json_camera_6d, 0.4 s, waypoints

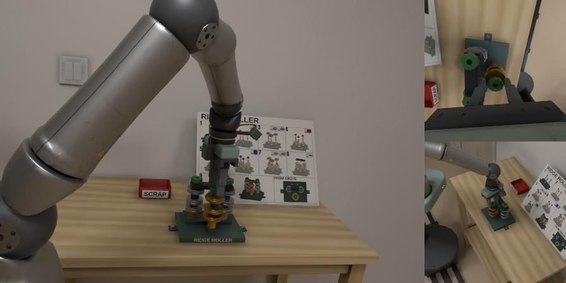R 10 116 930, -11 96 25, 38 27 -88, 38. Base. Camera 1319, 12 -96 -25
{"arm": {"position": [0.010, 0.116, 0.930], "rotation": [0.917, 0.006, 0.399, 0.382, 0.273, -0.883], "gripper": 0.038}, "base": [0.000, 0.000, 0.000]}

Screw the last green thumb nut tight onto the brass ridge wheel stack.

{"arm": {"position": [0.011, 0.116, 0.930], "rotation": [0.846, -0.037, 0.532, 0.521, 0.271, -0.810], "gripper": 0.038}, "base": [0.000, 0.000, 0.000]}
